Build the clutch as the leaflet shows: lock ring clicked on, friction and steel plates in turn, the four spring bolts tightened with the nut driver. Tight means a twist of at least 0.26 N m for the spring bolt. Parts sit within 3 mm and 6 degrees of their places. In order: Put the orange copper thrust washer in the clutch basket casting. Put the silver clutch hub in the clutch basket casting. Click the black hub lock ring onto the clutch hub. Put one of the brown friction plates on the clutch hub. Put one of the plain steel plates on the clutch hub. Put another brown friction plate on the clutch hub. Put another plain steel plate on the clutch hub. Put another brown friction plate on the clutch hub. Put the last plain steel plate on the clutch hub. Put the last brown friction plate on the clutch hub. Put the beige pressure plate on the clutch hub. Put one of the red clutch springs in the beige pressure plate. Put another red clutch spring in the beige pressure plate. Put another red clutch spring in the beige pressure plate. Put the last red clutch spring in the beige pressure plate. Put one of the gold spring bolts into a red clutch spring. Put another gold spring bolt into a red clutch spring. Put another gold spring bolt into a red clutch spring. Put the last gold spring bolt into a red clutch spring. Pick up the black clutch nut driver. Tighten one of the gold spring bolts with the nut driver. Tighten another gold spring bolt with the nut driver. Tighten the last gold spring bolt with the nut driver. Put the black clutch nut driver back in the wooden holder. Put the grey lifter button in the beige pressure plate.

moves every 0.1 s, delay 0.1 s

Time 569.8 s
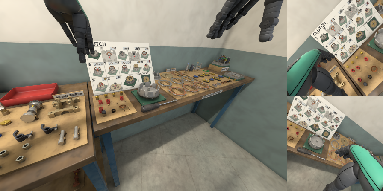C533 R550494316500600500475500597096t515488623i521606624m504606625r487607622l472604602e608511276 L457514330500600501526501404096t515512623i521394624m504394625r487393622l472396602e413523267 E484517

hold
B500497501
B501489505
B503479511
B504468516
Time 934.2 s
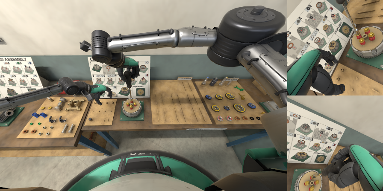C551 R477578343499600502562500579025t515528624i522567625m504568625r488562622l473564609e544521309 L439619341500600499445500417060t515491624i523416626m506416625r490459566l479461559e377545257 E497551

R500499501501553499500e455503490
R500499500500553500500e455491486
R501498500501542500500e466489487
R500498500501521500500
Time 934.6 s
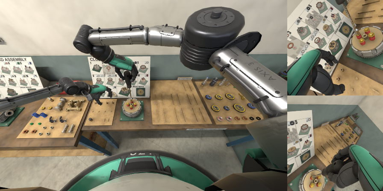C551 R478578344500600502598499521025t515528624i522567625m504568625r488562622l473564609e530520306 L439619341500600499445500417060t515491624i523416626m506416625r490459566l479461559e377545256 E497551

hold
R501498500
hold
R501498499
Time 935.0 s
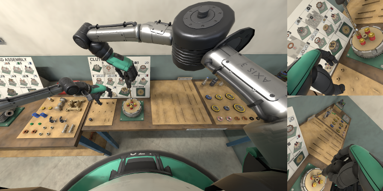C551 R478578344501600502600499503025t515528624i522567625m504568625r488562622l473564609e526519304 L439619341500600499445500417060t515491624i523416626m506416625r490459566l479461559e377545256 E497551

R501499498
R502500499t501517495i499489497m501493497
Rt500499500i500499500m500499500
Ri500501500m500501500r500501500l500501500
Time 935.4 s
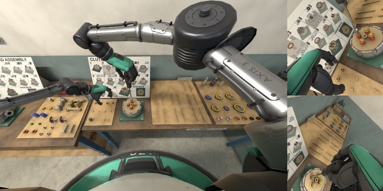C551 R478578343501600502600499503025t515527624i522567626m504568625r488562622l473564609e527519304 L439619341500600499445500417060t515491624i523416626m506416625r490459566l479461559e377545256 E497551

Rt500499500i500502500m500502500r500502500l500502500
R500499499t500499500i500502500m500502500r500503500l500503500
Rt500498500i500503500m500503500r500504500l500504500
Rt500495500i500504500m500504500r500509500l500509500
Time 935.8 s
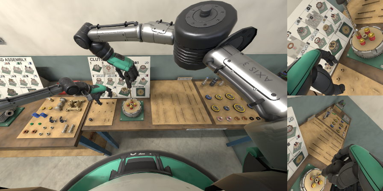C551 R478578343501600502600499503031t515525624i522570626m504570625r488563622l473565609e527519304 L439619341500600499445500417060t515491624i523416626m506416625r490459566l479461559e377545256 E497551

Rt500497500i500502500m500503500
Ri499500500m501500500
hold
R500501500499487500500t500495501i499505500m500504500r500506500l500506500
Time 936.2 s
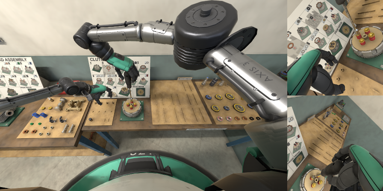C551 R478577343501600502600499503037t515521624i522573626m504573626r488572622l473574609e527519304 L439619341500600499445500417060t515491624i523416626m506416625r490459566l479461559e377545256 E497551

R500501500499463500500e527502510
R500500500499446501500t500496500e544501513
R501499500499441501500
R501499500500440500500e549482504
